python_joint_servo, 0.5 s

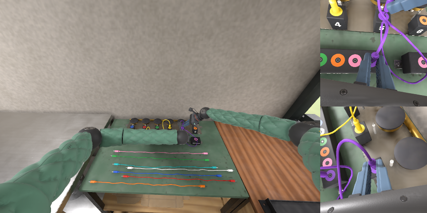R joints 72 41 -98 77 121 -40 -65, 904 -178 93, 15 66 -74, 98 -22 0, 11. L joints 61 18 -93 96 18 -71 82, 786 -137 81, 66 -12 -74, -18 -98 0, 11. Torso joints 882. Base. Camera 156 -1 813, 81 3 -58, 3 -100 0
right.servo_j([1.254, 0.719, -1.703, 1.342, 2.117, -0.698, -1.129])
right.gripper.move(0.011)
left.servo_j([1.073, 0.309, -1.630, 1.679, 0.320, -1.238, 1.432])
left.gripper.move(0.011)
torso.move(0.882)
base.move(0.000, 0.000, 0.000)

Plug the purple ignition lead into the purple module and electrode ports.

right.servo_j([1.235, 0.711, -1.693, 1.324, 2.117, -0.697, -1.145])
right.gripper.move(0.000)
left.servo_j([1.060, 0.307, -1.632, 1.664, 0.307, -1.226, 1.432])
left.gripper.move(0.000)
